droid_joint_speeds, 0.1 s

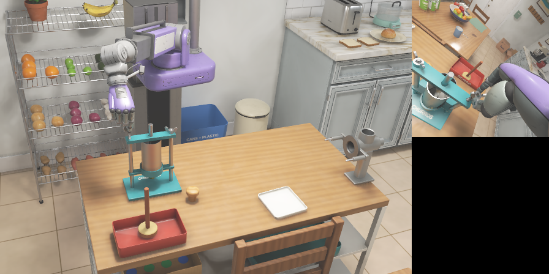R joints 40 104 129 20 -73 -33, 618 -376 268, 0 0 -100, 99 -13 0, 0, tips 16 36 122, 16 63 122, 7 32 72, -8 29 65, -17 31 57. Torso joints 701. Base. Camera 1796 -728 1039, -73 40 -55, 45 89 5

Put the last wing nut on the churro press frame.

[-0.01, -0.06, -0.013, 0.00, 0.06, -0.01, 1.00, 0.000, 0.000, 0.000, 0.000, 0.000, 0.000, 0.000, 0.000, 0.000, 0.000, 0.000, 0.000, 0.000, 0.000, 0.000, 0.000, 0.000, 0.000, 0.00]
